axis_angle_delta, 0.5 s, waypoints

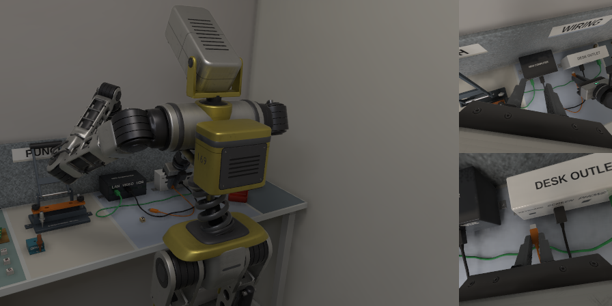R 493 -105 51, 47 2 -88, 5 -100 0, 14. L 512 125 268, 43 -20 -88, -43 -90 0, 37. Base. Camera -860 549 707, 78 -54 -32, -54 -84 8

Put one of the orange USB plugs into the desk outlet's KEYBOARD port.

right position: 1.1 -0.3 -0.2; rotation: -0.13 -0.99 0.11 0.3; gripper: 0.0
left position: 0.0 0.0 0.0
base: 0.0 0.0 0.0
